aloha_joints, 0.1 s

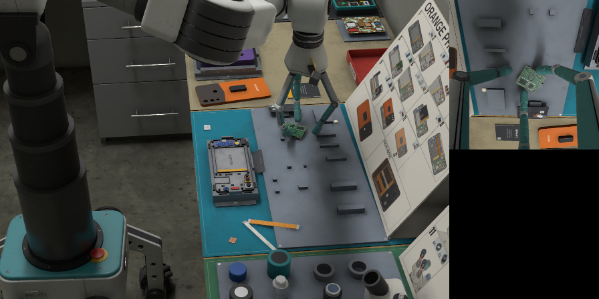R joints 79 29 -104 99 75 -73 -80, 558 -74 22, 0 -1 -100, -90 44 0, 48, tips 0 -31 199, 26 15 199, -27 15 199. Torso joints 392. Base. Camera 343 -1325 958, 3 78 -62, 100 -5 0
[1.375, 0.514, -1.818, 1.730, 1.317, -1.267, -1.404, 0.28, 0.000, -0.031, 0.199, 0.026, 0.015, 0.199, -0.027, 0.015, 0.199, 0.392, 0.000, 0.000, 0.000]

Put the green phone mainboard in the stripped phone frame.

[1.368, 0.511, -1.820, 1.725, 1.310, -1.262, -1.399, 0.28, 0.000, -0.031, 0.199, 0.027, 0.015, 0.199, -0.027, 0.015, 0.199, 0.392, 0.000, 0.000, 0.000]
